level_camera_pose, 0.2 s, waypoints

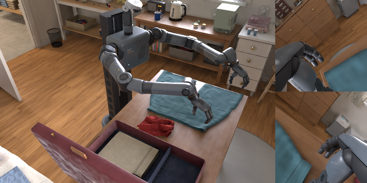R 353 943 962, -1 100 1, 84 1 -55, 66, tips 17 5 124, 27 88 125, 6 88 125, -16 88 121. L 668 946 1273, 0 100 0, -84 0 55, 66, tips 17 -5 124, 27 -88 125, 6 -88 125, -16 -89 121. Base. Camera 1054, -1 62 79, 100 2 0
R588736490499600501584501445066t500500500i500500500m500500500r500500500 L667737568500600500416500555066t500500500i500500500m500500500r500500500 B500500500

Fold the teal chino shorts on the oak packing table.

R591741492499600501584501445059t500505500i500499500m500498500r500497500 L669742567500600500416500555059t500496500i500504500m500502500r500503500
